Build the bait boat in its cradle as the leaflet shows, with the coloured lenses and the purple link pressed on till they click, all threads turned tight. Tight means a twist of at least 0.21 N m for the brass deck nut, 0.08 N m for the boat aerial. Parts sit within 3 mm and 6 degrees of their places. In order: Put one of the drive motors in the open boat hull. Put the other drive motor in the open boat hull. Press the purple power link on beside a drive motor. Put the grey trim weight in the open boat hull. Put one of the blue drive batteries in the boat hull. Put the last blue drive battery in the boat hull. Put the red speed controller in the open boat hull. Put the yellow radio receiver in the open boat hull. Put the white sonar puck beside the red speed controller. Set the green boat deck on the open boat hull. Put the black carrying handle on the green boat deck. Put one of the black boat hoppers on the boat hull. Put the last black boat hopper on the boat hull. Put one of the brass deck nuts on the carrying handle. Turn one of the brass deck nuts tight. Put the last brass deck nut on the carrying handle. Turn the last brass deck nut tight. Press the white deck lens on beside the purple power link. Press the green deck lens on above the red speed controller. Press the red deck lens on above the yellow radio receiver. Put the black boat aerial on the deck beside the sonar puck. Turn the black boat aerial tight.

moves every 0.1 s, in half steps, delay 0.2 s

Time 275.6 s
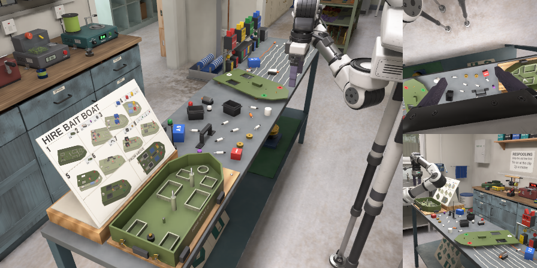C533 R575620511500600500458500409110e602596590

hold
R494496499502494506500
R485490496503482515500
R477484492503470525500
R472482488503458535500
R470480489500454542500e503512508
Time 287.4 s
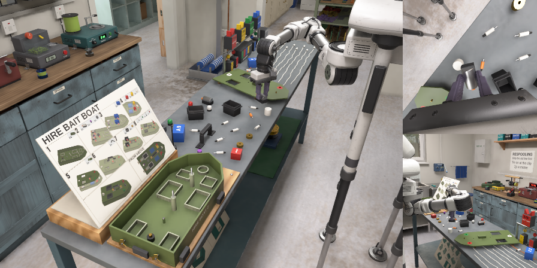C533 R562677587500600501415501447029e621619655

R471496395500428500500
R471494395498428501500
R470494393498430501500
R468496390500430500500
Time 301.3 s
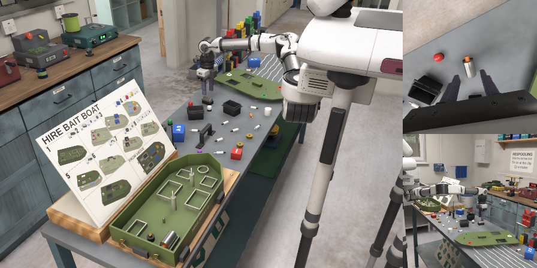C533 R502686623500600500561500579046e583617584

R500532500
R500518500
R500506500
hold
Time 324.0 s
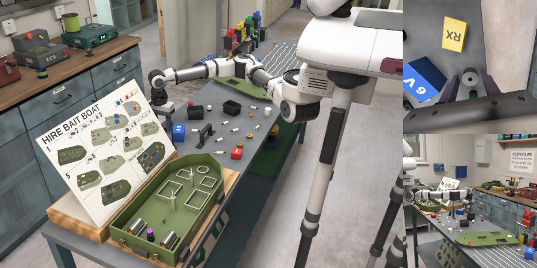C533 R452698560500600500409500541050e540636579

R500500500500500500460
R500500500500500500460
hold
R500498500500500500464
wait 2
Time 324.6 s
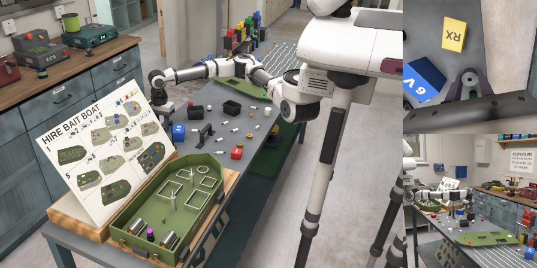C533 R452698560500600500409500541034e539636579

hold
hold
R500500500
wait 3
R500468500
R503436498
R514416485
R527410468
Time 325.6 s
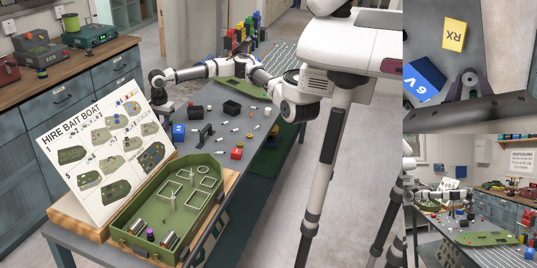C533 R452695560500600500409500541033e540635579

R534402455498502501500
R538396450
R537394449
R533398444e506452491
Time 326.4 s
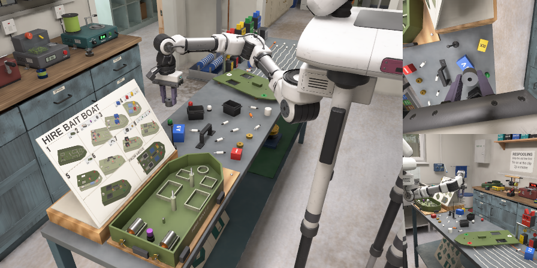C533 R464657544500600500409500541033e545614578

R528518381
R519520380
R514518379499502498500
R508520378
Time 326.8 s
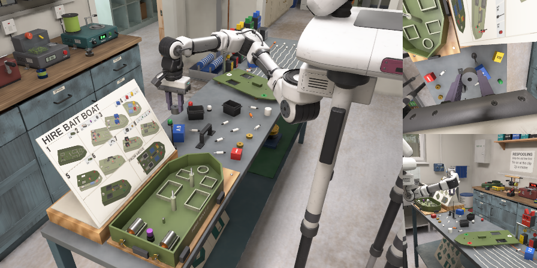C533 R472654518500600501409499542033e541609574

R504520379
R499518380498502501500
R494518379e420506430
R491520378e412528423
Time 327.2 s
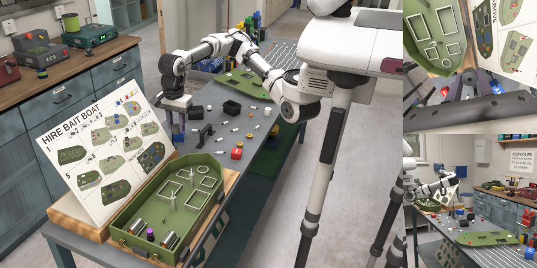C533 R474658492501600501410500543033e526606564

R489522379e418522414
R488520381500502500500e429510408
R486518382
R486522382
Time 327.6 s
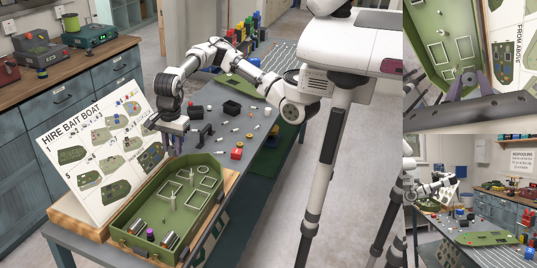C533 R472663465501600500410501544033e508609547

R486532385
R486544392
R490562414500502503500
R493574439
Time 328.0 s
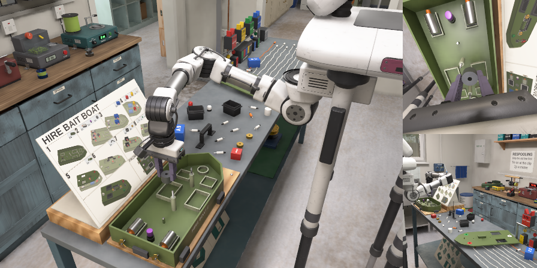C533 R469668440501600500411501545033e496611525

R496566464
R496548481
R497526492
R499508498
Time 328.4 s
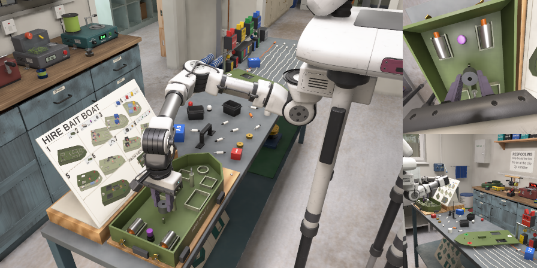C533 R467682425500600500411500546033e490618511

hold
hold
hold
R498504501500500497500
R497508502500498497500
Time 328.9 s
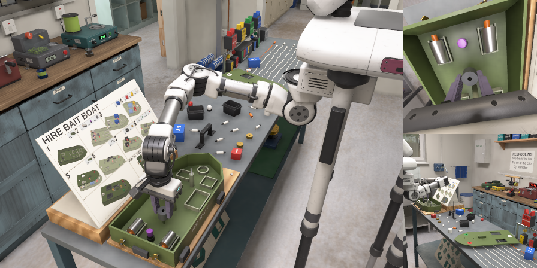C533 R467685424500600500411500546033e490619510

R498510501
R500510500
R500506500
R500502500
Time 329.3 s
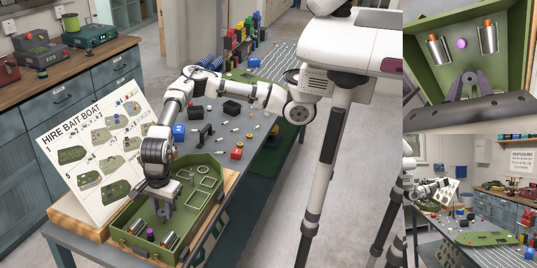C533 R466687424501600500411501545033e489621510

R500500500
R500500500
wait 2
R500514500
R500526500
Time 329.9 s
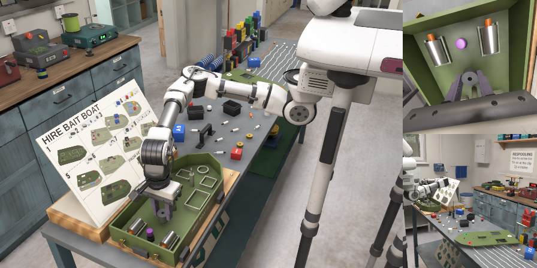C533 R466688424501600500411501545033e489621510

R500522500
R502512499500500500510
R500504500500500500508
hold
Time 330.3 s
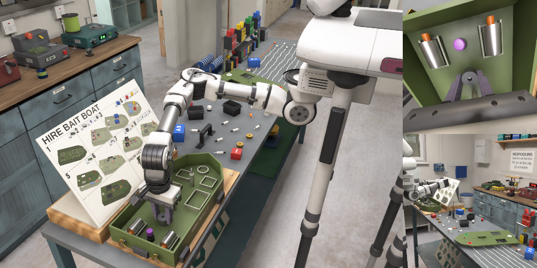C533 R466692424501600500411501545033e489623510

hold
R500500500
hold
hold
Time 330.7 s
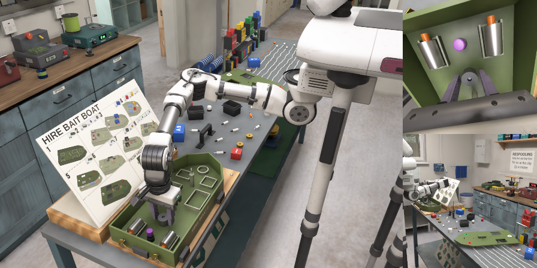C533 R466692424501600500411501545041e489623510

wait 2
R500474500
R501446504
R500428524
R500422552500498500500
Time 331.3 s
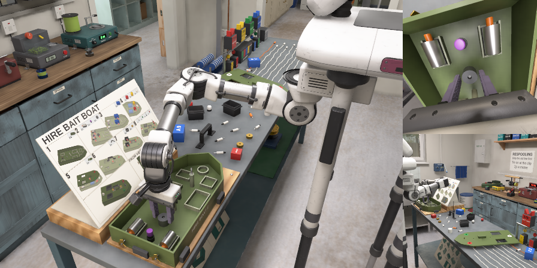C533 R466689424501600500411501545041e489622510

R501422580500494500500
R501428600500492500500
R500442613500490500500
R503456621500488500522
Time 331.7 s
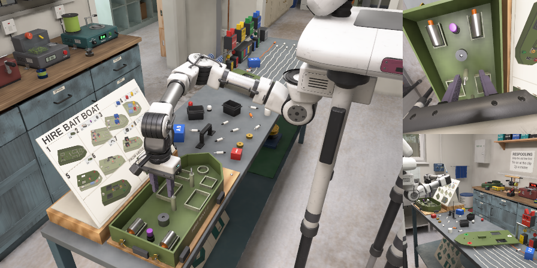C533 R467672437500600500409500542041e493614520

R504464625502488499500
R503466626502486499500e559502595
R501466625499484498500
R501466625499484498500
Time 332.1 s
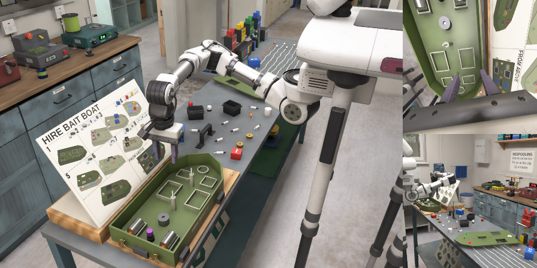C533 R468663463500600500406500534054e504609542

R504466625502486499500
R504466625502486499500
R501466625500486500500
R501474625500486500500
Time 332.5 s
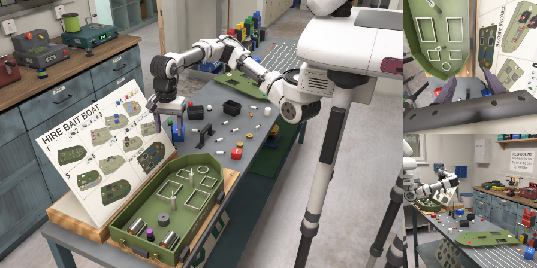C533 R469655490500600500403500523063e519611560

R504510618502486499500e571508547
R502550609502488499500e570512543
R502574602500490500500
R503580599500490500500
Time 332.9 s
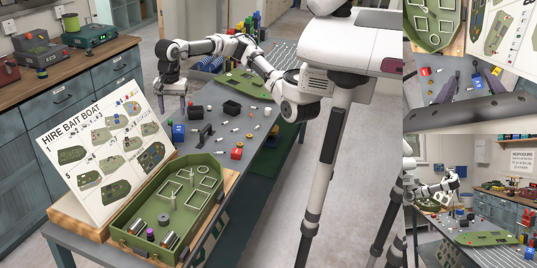C533 R470654517500600500401500513063e535613572

R504576594501492502500
R502570585503494500500
R502556565502496499500
R501538546500498500500
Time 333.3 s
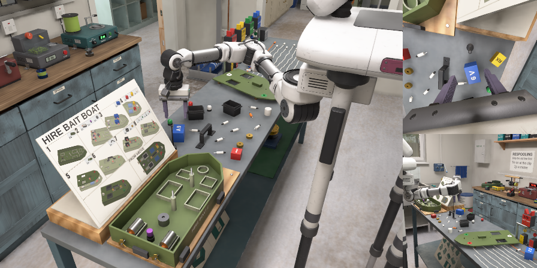C533 R470671538500600500400500506063e547622580

R500518524
R500506507
hold
hold
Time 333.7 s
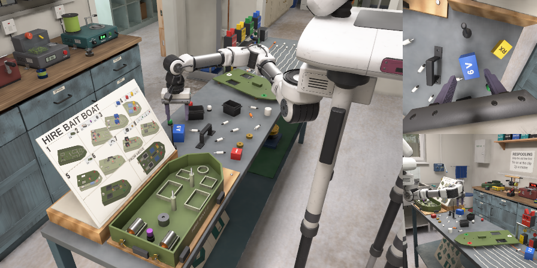C533 R471678546500600500400500505063e552627583

R502520499
R502540499
R500554500
R500556500
R502548499
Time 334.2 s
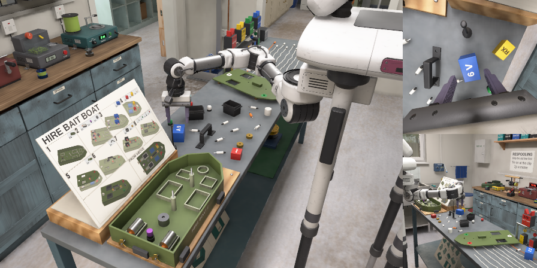C533 R471682546500600500400500505063e552629583

R502534499
R500520500
hold
R500500500
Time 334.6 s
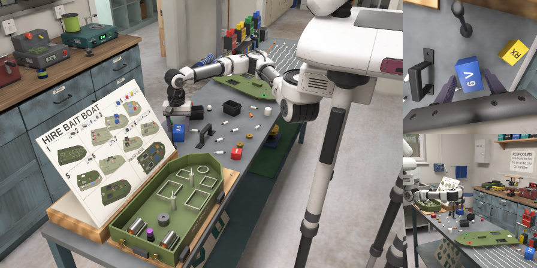C533 R471692546500600500400500505063e552634583

R500498500500500500460
R500498500500500500460
R500500500500500500460
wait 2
R500500500500500500460
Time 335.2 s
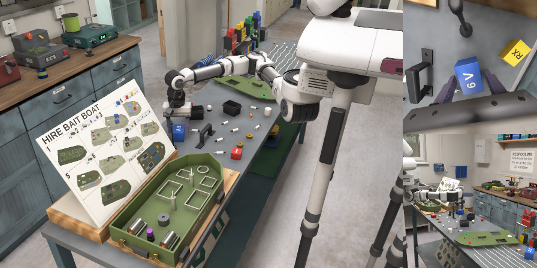C533 R471693546500600500400500505063e552634583

R500500500500500500490
R500500500500500500490
R500500500500500500490
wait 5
R500468500
R500436497
R500414483
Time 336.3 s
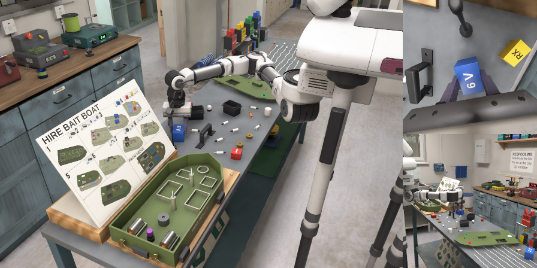C533 R471693546500600500400500505047e552634583

R498406467500502500500
R497398455500504500500
R499394447500506500500
R498402432500508500500
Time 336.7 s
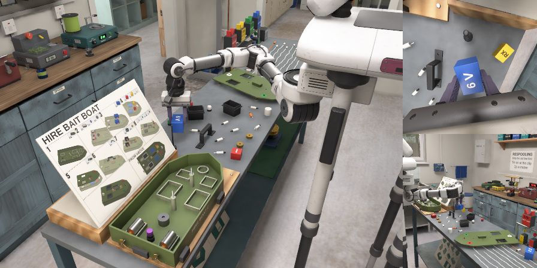C533 R471677542500600500400500505047e551626582

R497418418500510500500
R499442402500514500500
R498466391500516500500
R498498385500518500500
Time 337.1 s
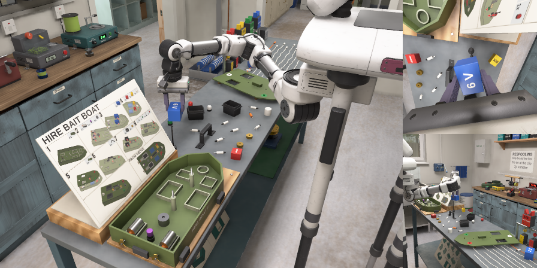C533 R470656528500600500401500511047e544614577

R498522385500518500500
R498536388500518500500
R498540388498518501500
R498540388498518501500
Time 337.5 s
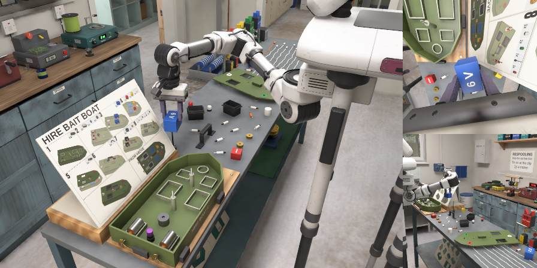C533 R470655504500600500403500524047e531608568

R498538388500518500500
R498540388500516500500
R499546392498514501500
R499554410498510501500
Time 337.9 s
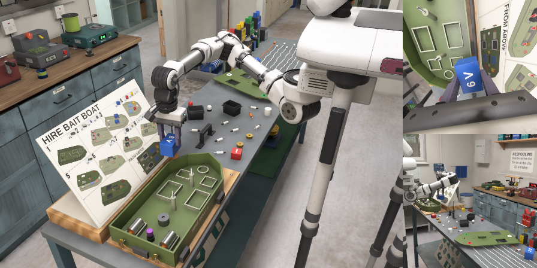C533 R469664480500600500407500537047e516607555

R500560431500506500500
R498556457500504500500
R501544477
R501522492
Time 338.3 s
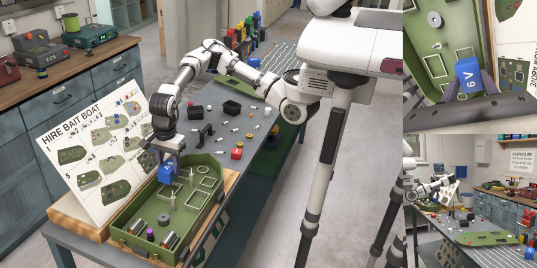C533 R469676460500600500410500544047e504610542

R502506499
hold
hold
hold
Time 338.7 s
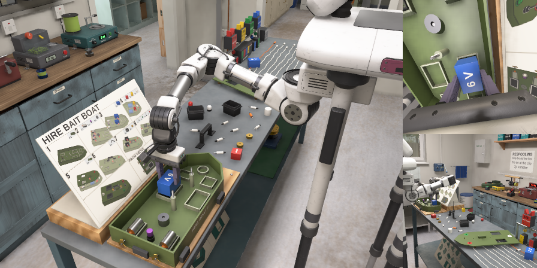C533 R469682457500600500411500545047e502613539

R497500500
R497502500498502501500
R497506500
R500508500
hold
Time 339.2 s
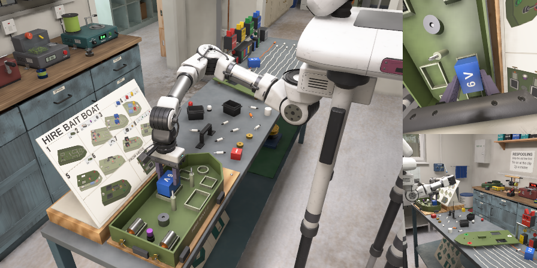C533 R468683457500600499411500546047e502613539

R501502502
R501500502
R500498500
hold
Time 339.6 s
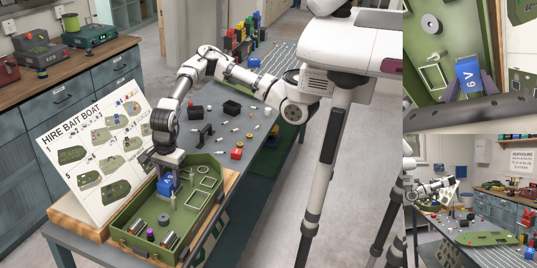C533 R468684457500600499411500546047e502614540

hold
R500506500
R500514500
R500514500
R500510500501500502510
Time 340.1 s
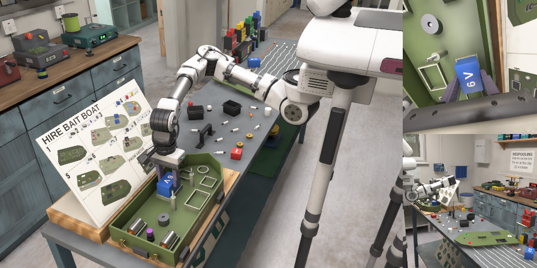C533 R468685457500600499411500546047e501614540

R500504500501500502508
R500502500
hold
hold
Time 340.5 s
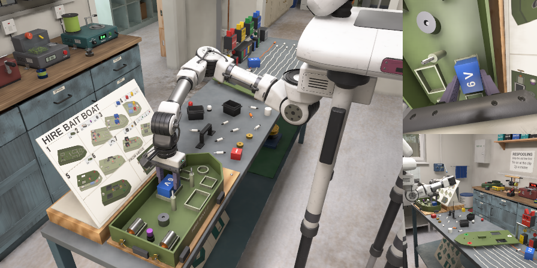C533 R468687457499600500411499546051e501615539

hold
hold
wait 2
R500470500
R500440500
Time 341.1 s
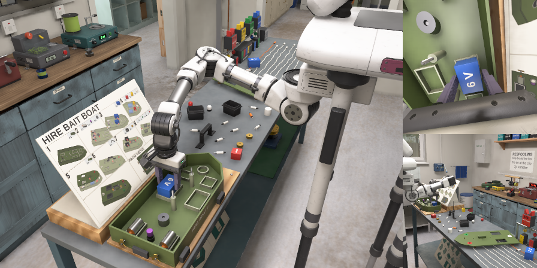C533 R468687457499600500411499546055e501615539

R498428501
R498436501
R500460500
hold
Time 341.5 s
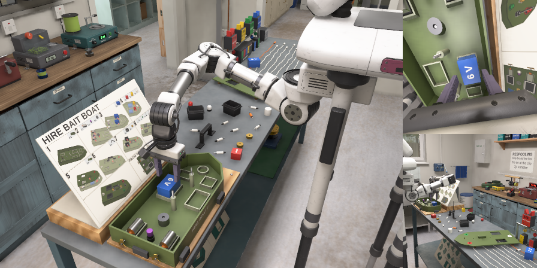C533 R468677457499600500411499546055e503610539

hold
hold
hold
hold
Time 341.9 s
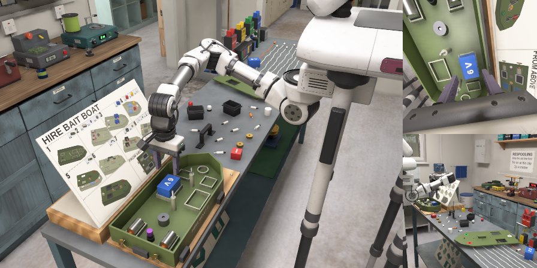C533 R468672457499600500411499546055e504608539

B500498500
B500495500
B500491500
B500488500
B500485500
B500481500
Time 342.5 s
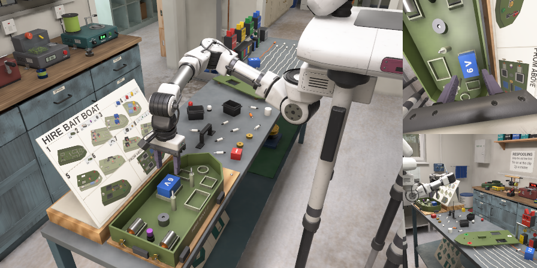C533 R469672458499600500411499546055e504608541

B500477500
B500475500
B500472500
B500469500
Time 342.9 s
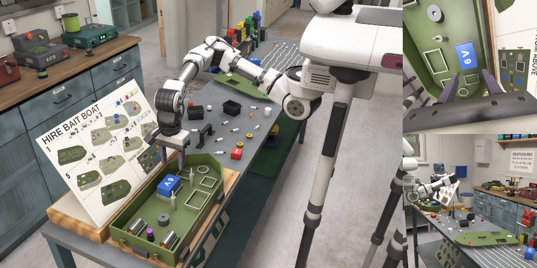C533 R472672466499600500411499546055e508608548

B500467500
B500465500
B500462500
B500460500
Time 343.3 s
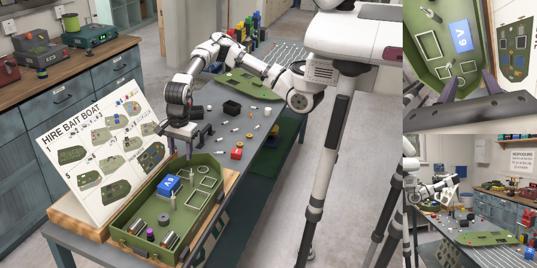C533 R478672477499600500411499546055e514608560

B500459500
B500458501
B500456501
B499455500
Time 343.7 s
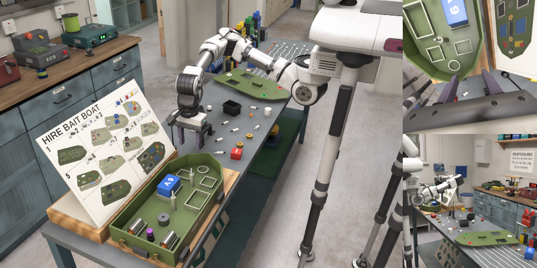C533 R486672493499600500411499546055e521608575

B499455500
B500455500
B500455500
B500456500
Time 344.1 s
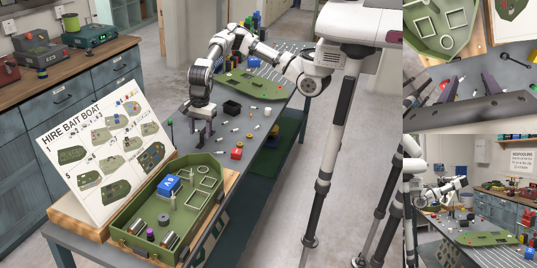C533 R494672507499600500411499546055e530608592

B500456500
B500457500
B500458500
B500460500
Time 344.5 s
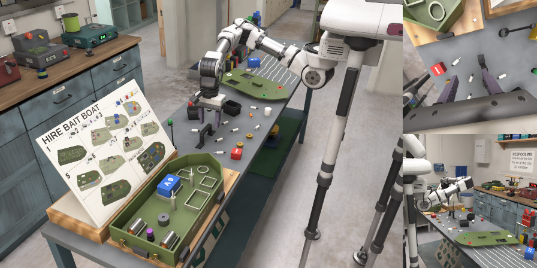C533 R504672527499600500411499546055e539608609

B500461500
B500463500
B500466500
B500468500
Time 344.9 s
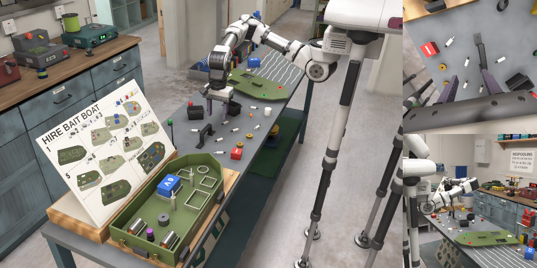C533 R510672541499600500411499546055e547608625

B500471501
B500473501
B500476500
B500480500
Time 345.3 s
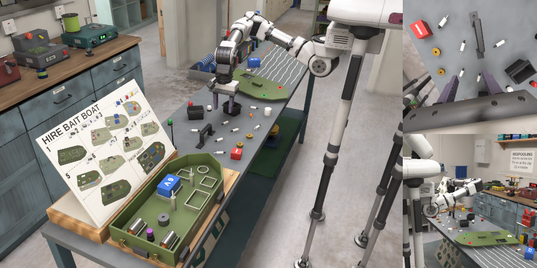C533 R518672555499600500411499546055e553608637

B500483500
B500486500
B500490500
B500493500
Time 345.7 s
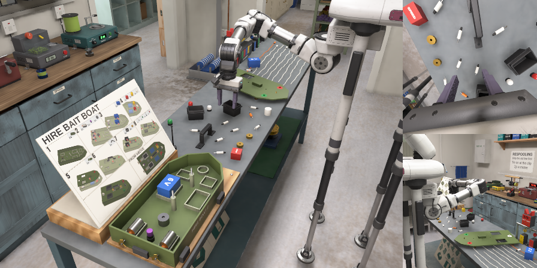C533 R522672563499600500411499546055e557608646

hold
hold
hold
R507502527500498500531
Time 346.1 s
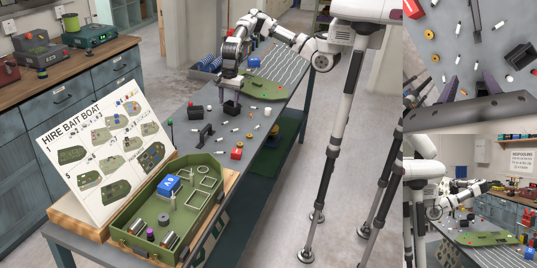C533 R523672566499600500411499546055e559608649

R516502560
R526502590500496500500
R530502607500492500500
R532502615500492500500
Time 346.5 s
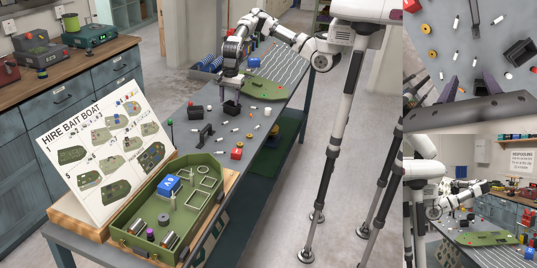C533 R525672572499600500411499545055e562608654

R534504619499492498500
R534504619500490497500
R534504619502490499500
R534502619500488500500
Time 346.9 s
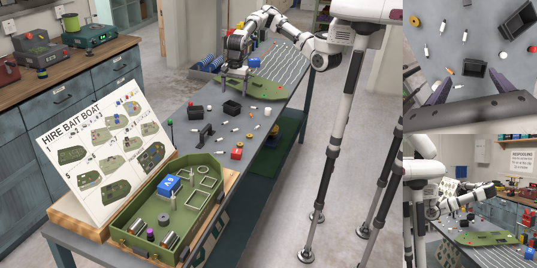C533 R532673596499600499408499540086e579609673

R534504619500488500500
R534504619502488499500
R533504617502488499500
R533504617502488499500
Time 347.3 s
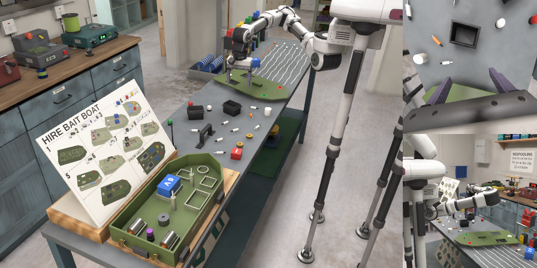C533 R540674622499600499405499532086e602613687

R534504619502488499500
R532504620500488500500
R534504619500486500500e585530508
R533504617502486499500
